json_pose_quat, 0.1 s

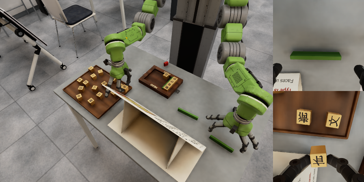R 526 -144 84, 2 0 -100, -100 2 -2, 126, tips 18 -100 131, 18 104 128, -18 19 147, -18 -19 147. L 529 390 61, 0 0 -100, 19 98 0, 126, tips 18 99 131, 18 -103 128, -18 -67 146, -18 68 147. Base. Camera 986 283 782, -51 -38 -77, -53 85 -6
{"right": {"position": [0.526, -0.144, 0.084], "rotation": [0.007, -0.699, 0.715, -0.005], "gripper": 0.126, "thumb": [0.018, -0.100, 0.131], "index": [0.018, 0.104, 0.128], "middle": [-0.018, 0.019, 0.147], "ring": [-0.018, -0.019, 0.147]}, "left": {"position": [0.529, 0.390, 0.061], "rotation": [0.001, -0.096, -0.995, 0.001], "gripper": 0.126, "thumb": [0.018, 0.099, 0.131], "index": [0.018, -0.103, 0.128], "middle": [-0.018, -0.067, 0.146], "ring": [-0.018, 0.068, 0.147]}, "base": [0.000, 0.000, 0.000]}

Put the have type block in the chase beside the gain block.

{"right": {"position": [0.486, -0.120, 0.082], "rotation": [0.002, -0.579, 0.815, -0.001], "middle": [-0.018, 0.012, 0.145], "ring": [-0.018, -0.012, 0.145]}, "left": {"rotation": [0.000, -0.096, -0.995, 0.000], "middle": [-0.018, -0.067, 0.147], "ring": [-0.018, 0.068, 0.146]}}
